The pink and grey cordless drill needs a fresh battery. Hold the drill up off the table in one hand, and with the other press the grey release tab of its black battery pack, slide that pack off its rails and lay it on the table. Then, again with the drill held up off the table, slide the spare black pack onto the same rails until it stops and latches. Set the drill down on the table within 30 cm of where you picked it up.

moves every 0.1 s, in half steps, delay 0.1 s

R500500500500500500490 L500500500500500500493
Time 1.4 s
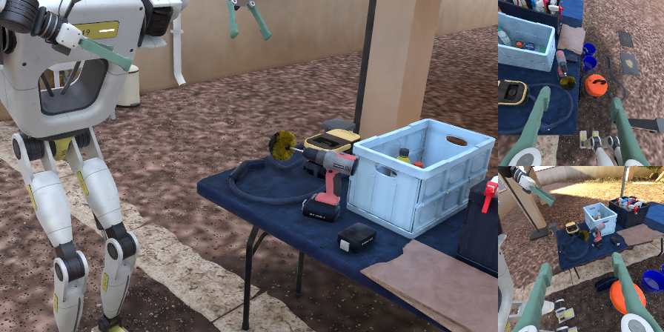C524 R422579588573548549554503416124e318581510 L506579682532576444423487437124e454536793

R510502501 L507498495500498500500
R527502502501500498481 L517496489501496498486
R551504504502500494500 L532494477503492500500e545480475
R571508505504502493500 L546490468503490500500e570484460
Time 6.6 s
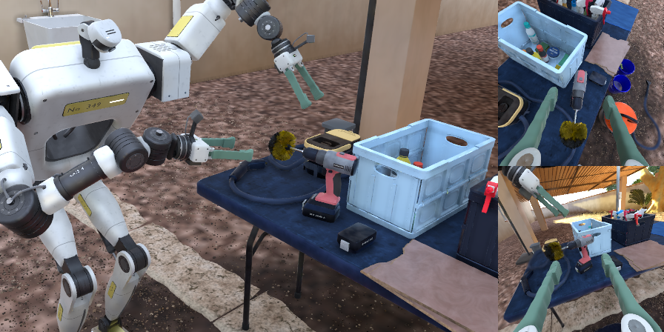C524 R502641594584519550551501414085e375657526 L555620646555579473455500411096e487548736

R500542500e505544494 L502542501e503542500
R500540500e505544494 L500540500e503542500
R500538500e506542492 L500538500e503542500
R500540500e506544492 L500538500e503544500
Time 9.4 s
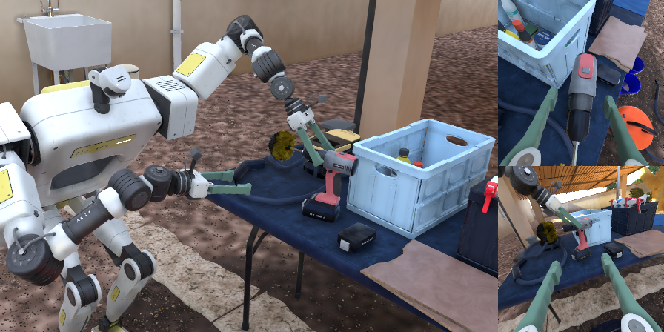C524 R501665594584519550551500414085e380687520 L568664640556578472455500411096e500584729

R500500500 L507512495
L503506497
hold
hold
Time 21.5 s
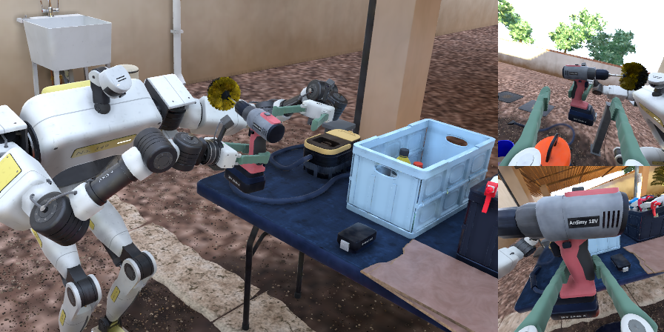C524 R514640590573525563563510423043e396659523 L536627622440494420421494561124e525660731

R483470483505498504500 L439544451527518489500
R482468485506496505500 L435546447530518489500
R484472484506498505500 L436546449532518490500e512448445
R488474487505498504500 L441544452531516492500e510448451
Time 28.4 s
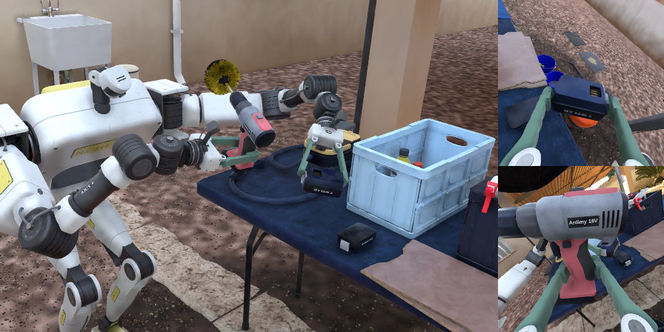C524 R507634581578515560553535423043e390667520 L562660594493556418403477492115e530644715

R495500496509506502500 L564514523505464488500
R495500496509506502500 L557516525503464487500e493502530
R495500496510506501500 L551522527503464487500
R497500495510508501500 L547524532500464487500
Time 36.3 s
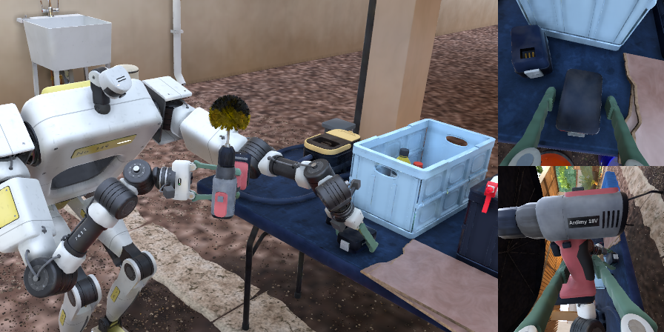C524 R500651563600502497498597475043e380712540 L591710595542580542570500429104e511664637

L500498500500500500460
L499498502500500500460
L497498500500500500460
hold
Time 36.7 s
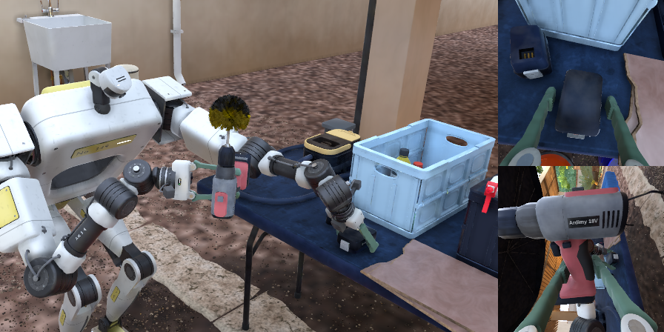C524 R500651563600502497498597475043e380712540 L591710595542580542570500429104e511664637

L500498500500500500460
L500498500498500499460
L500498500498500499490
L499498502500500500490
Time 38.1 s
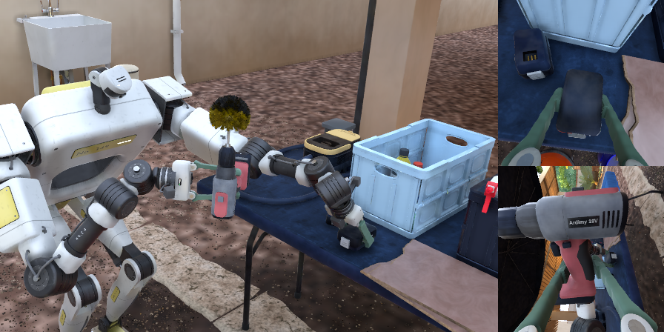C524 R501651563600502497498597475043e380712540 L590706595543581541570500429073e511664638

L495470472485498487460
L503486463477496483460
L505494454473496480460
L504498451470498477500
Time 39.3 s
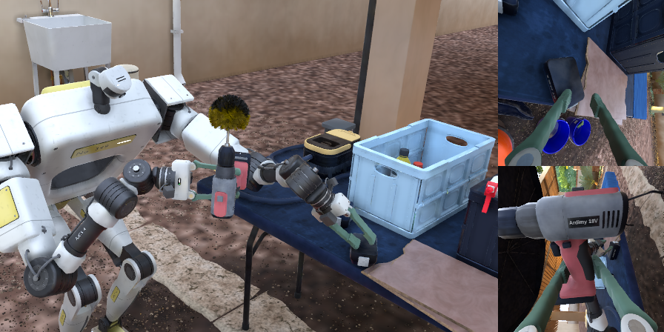C524 R501651563600502497498597475043e380712540 L590696568573568498558436449034e513681647

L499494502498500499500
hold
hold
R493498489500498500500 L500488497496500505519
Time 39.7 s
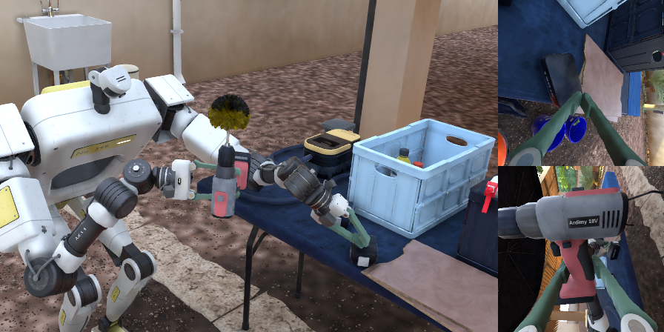C524 R501651563600502497498597474043e380712540 L590696568574567496556434450000e513682648

R485500474504496501500 L499474492494498510538
R475504455512492502500 L497460485490498518500
R468506439517488501500 L496452483487496525540
R464508428520486501500 L497448485483496530540
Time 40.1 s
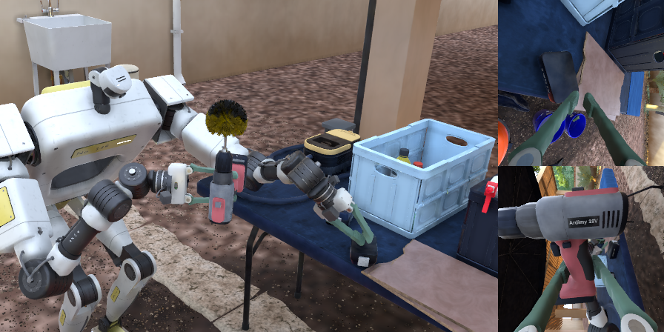C524 R499652559600502500498598479043e376712537 L591693566571571494560436453010e512678644

R461508422521486500500 L498452487481496531540
R461508422521486500500 L498462496481496531530
R461508422520486501500 L499470502480498530538
R462506424520488501500 L502480507480498530500
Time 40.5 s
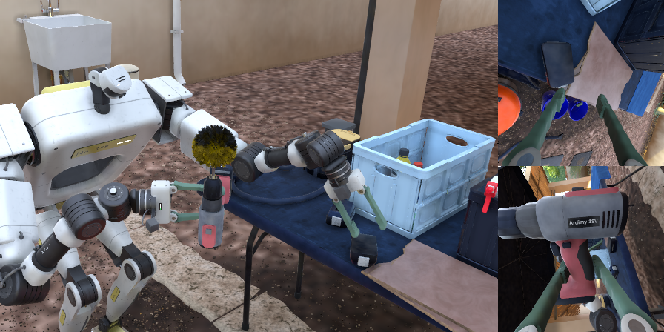C524 R490655541599501513499600499043e364711529 L590682563551585484577447464074e510666636

R462506424521488500500 L502486513481498531500
R463508427520486498500 L502494520481498531500
R461508425518486500500 L501502527481496531500
R463506427520488501500 L504512532481496531500
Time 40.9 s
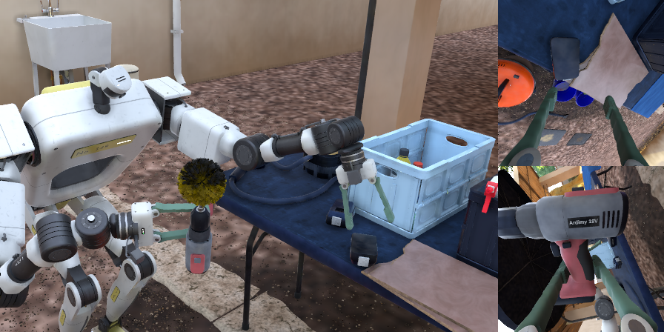C524 R482658525597498523498598518043e354709523 L591679566530591472588462471098e511658636

R464506425520488501500 L505520538481498531500
R464506428518488500500 L505528544481500531500
R463506427518488500500 L506534549481498531500
R466506432518488500500 L506540552483498530500
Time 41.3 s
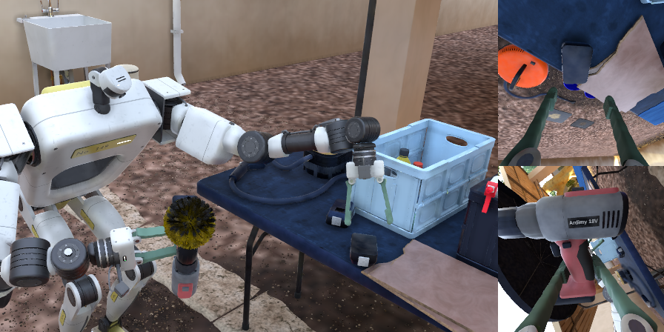C524 R474661508594493533494593536043e349705518 L592683573508591459595481477098e514656641

R469502437517490499500 L506542552485500527500
R476502454510492498500 L506532542488500521500
R482500472504494498500 L502522528491500514500
R492496488 L498510514
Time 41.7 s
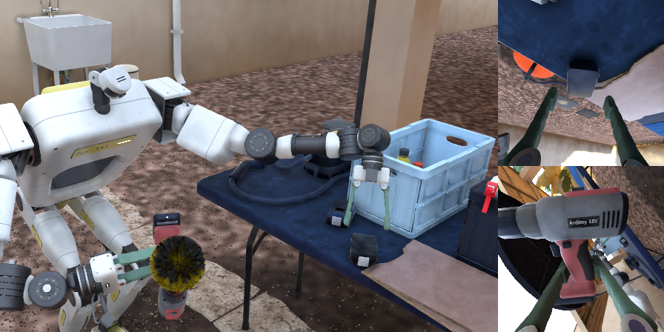C524 R467663494591488539491587549043e347698513 L593692583491585448598498479098e519658648

hold
hold
hold
hold
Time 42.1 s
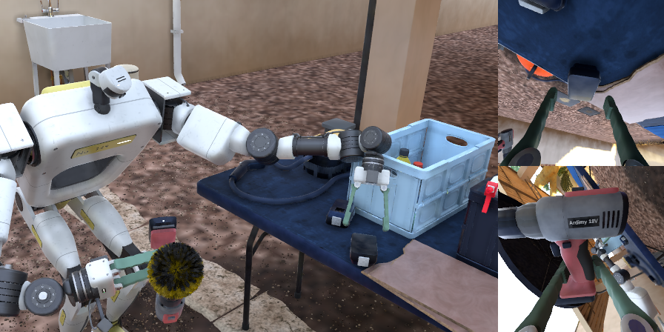C524 R466663493591487540490586550043e347696512 L593693585489584447598500479098e520659649

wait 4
R499494504 L500498503
hold
hold
L502500501
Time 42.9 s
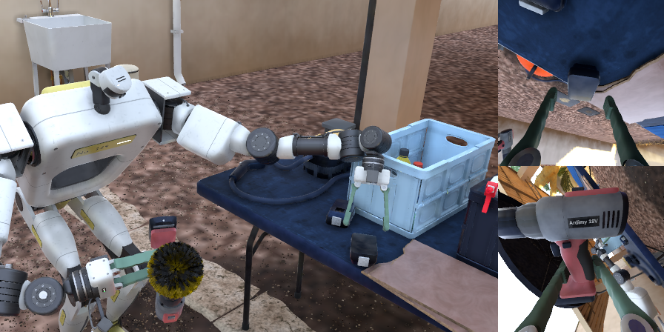C524 R466663493591487540490586550043e347697512 L593693585489584447598500479098e520659649

hold
L500500500
L495510493
L494522485499498502500
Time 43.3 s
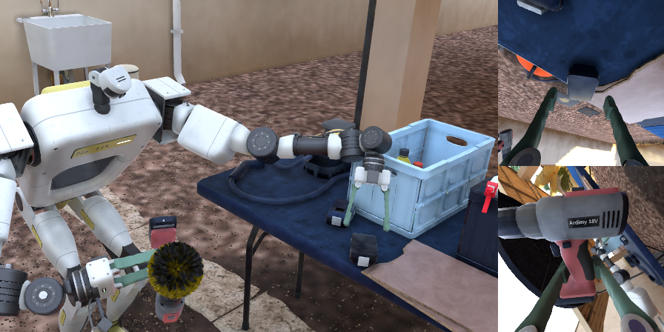C524 R466663493591487540490586550043e347697512 L593694585489584447598500479098e520658650

L495534478
L495538475500498500500
L495536478
L496530481
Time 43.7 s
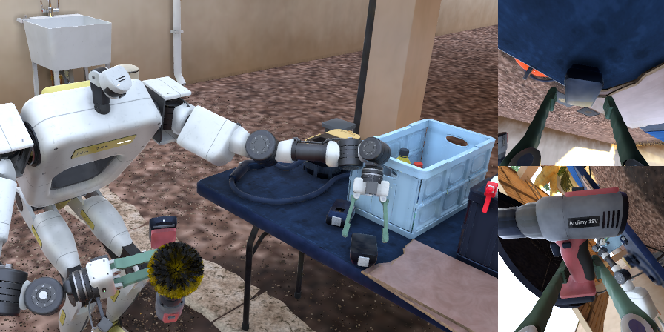C524 R466663493591487540490586550043e347697512 L592701580489584447598500480098e519660649

L496526483
L497524485
L496518489
L498510493
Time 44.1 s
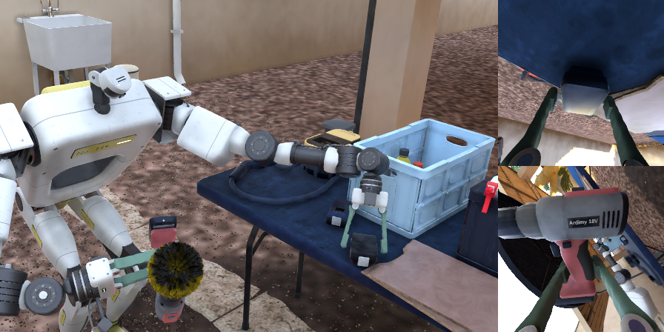C524 R466663493591487540490586550043e347697512 L592707576489584447598500480098e519661649

hold
hold
hold
L499498502500500500460
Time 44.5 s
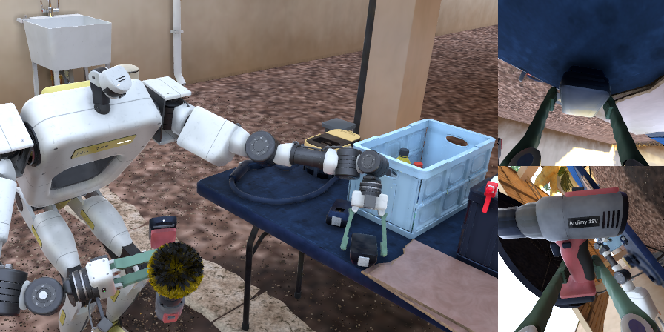C524 R466663493591487540490586550043e347697512 L591708575489584447598500480098e519661649

L499498502500500500460
L500498500500500500460
L500498500500500500460
L500498503500500500460
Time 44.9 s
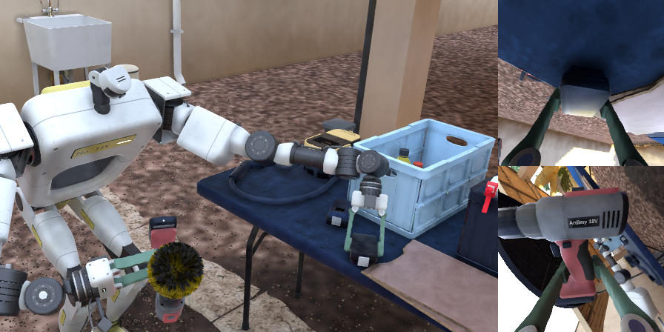C524 R466663493591487540490586550043e347697512 L591708575489584447598500480073e519660649

L500498503500500500490
L500498503500500500490
L500498503500500500490
hold
L499498502
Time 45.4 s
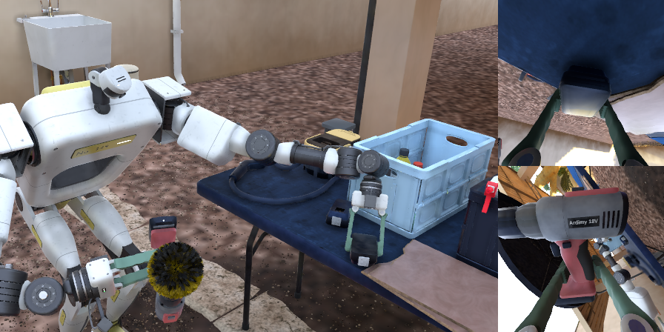C524 R466663493591487540490586550043e347697512 L592708575489584447598500480072e519660649

hold
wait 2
L496488502
L494476500
L490458497498498499500
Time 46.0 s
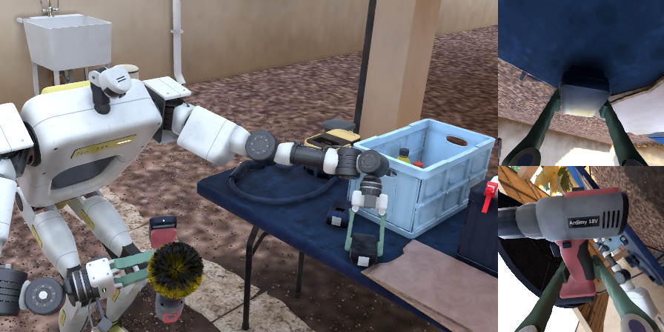C524 R466663493591487540490586550043e347697512 L591708575489584447598501480072e519661649

L484444491498494499500
R499494502 L476442479500488497500
L469444466498480496500
L462450452497470495500
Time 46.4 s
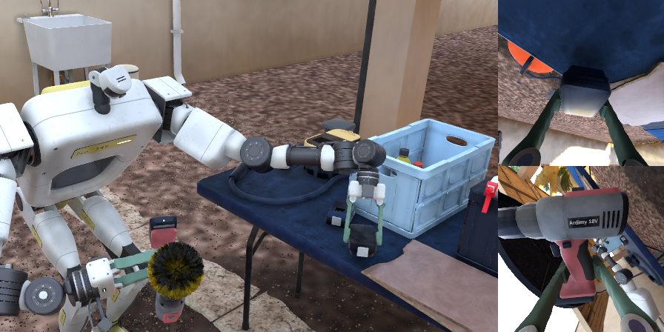C524 R467663493591487540490586550043e347697512 L588698573493584446599499485072e514665642

L456450444495466493500
L447448439492464491500
L442448438492464488500
L435446437490468487500
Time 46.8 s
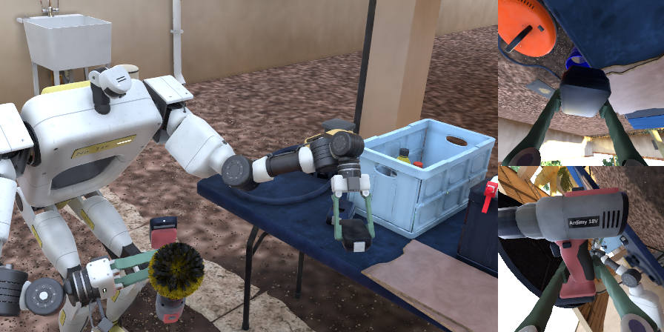C524 R467663493591487540490586550043e347697512 L579688561511582443599493510072e500676629

L431444439489472488500
L426444442486474488500
L421444444485478487500
L416448447485482487500
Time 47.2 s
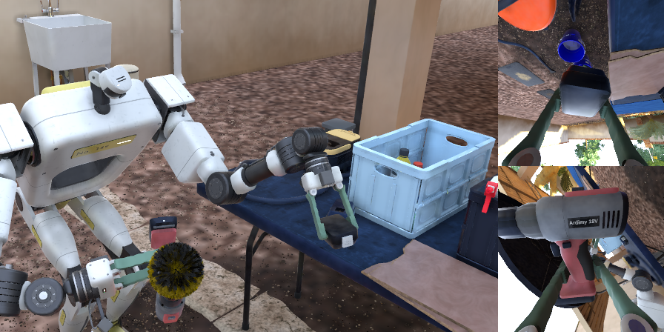C524 R467663493591487540490586550043e347697512 L565676548533575442593486534072e490686625

L415448452485486487500
L412450455482490487500
L410450458482492487500
L406452463481496489500
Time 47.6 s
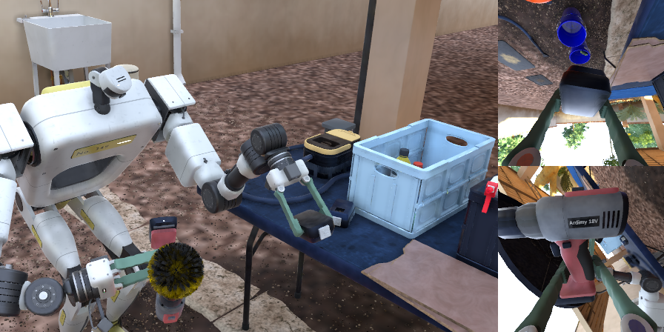C524 R467663493591487540490586550043e347697512 L546666536547564439586481547072e486692626

L405452467481500489500
L404454468479502490500
L402454470479504490500
L401456474478508492500
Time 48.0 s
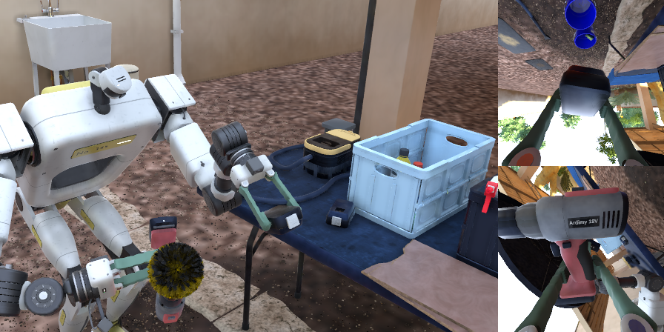C524 R467663493591487540490586550043e347697512 L525657528553550432584481551072e487694628

L399456477477510493500
L396458480475512495500
L395458482475512495500
L395460485474514497500
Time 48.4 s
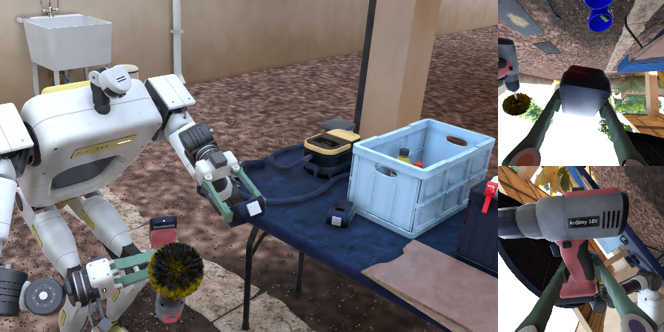C524 R467663493591487540490586550043e347697512 L503648522551534421586486549072e488693629

L394462486474518497500
L393462488473520498500
L393464491472520500500
L396466493472520500500e513480498
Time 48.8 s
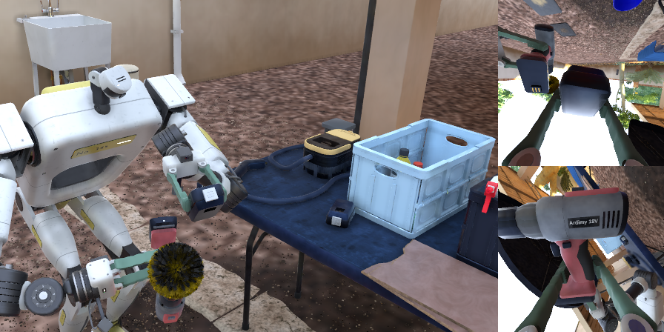C524 R466663493591487540490586550043e347697512 L479641518541517410591493541072e491690629

R500494503494500498500 L405468495475520502500e507480495
L426476498480516502500e507482495
L453482500487510500500
L476492501494506500500
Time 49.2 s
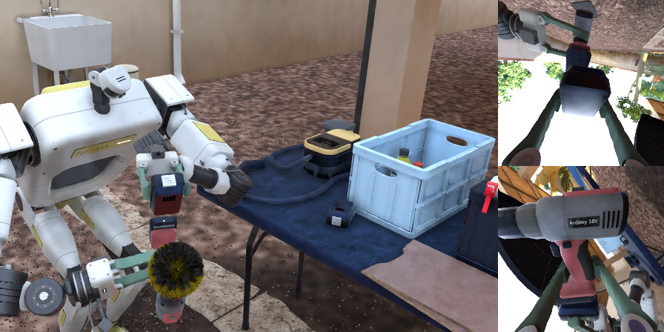C524 R467663493591487540490586550043e347696512 L459635517528500404596500528072e494684628

L493494502497502500500
R497494503 L500496503
hold
hold
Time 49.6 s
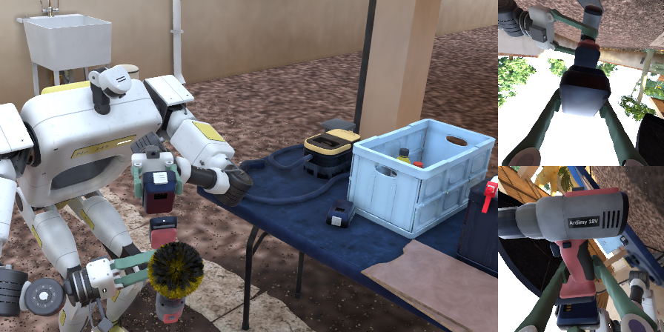C524 R467663493591487540490586550043e347697512 L456634517526497403597501526072e494684628

hold
hold
L500502494
L503508484
L506516471
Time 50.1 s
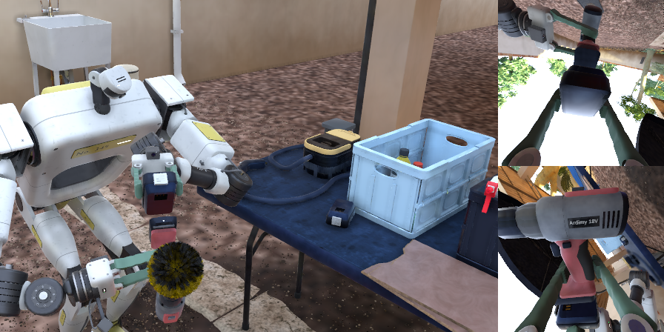C524 R466663493591487540490586550043e347697512 L456635516526497403597501526072e494684628

L507522464498502499500
L506522465
L505518470
L504512477
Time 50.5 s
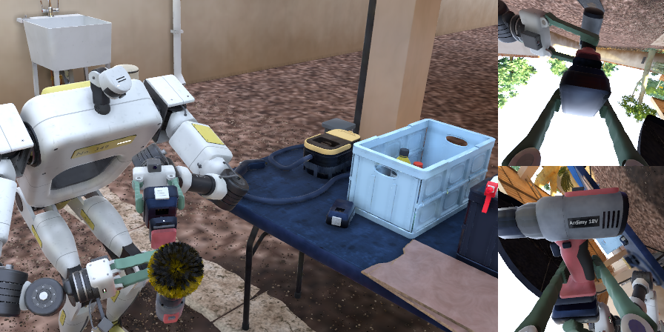C524 R467663493591487540490586550043e347697512 L458640508525497403597500525072e491688627

L503510484
L503506487
L502506488
L501502493
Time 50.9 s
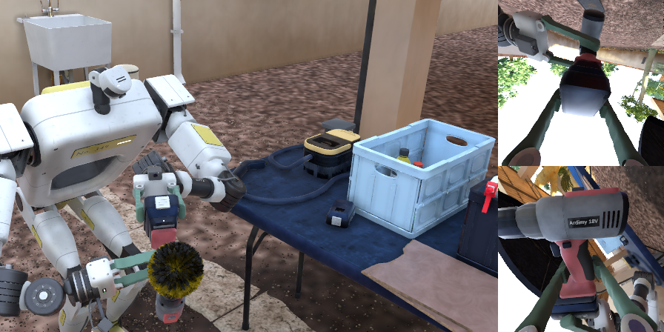C524 R467663493591487540490586550043e347697512 L459642504525497403597500525072e490689627

L500502494
hold
hold
L501504493e504494501
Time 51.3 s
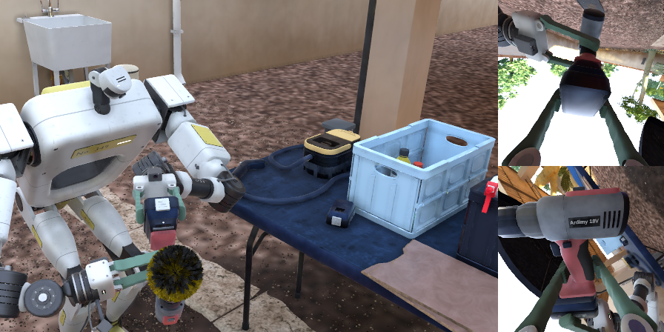C524 R466664492591487540490586550043e347697512 L459643503525497403597500525072e489689626

L503506490
L501502498
L498496509
L496488517
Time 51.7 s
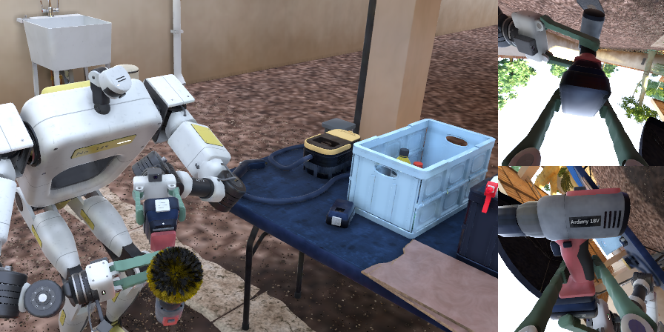C524 R466664492591488540490586549043e346696512 L459643503525498403597500525072e489689626

L495486519
L494488516
hold
hold
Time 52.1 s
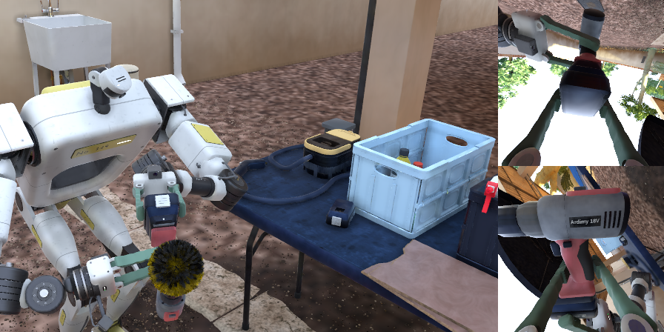C524 R466663494591487540490587548043e347697512 L459642505526496403597500526072e490688627

L497496503
L498500499500500500532
L497502500
hold
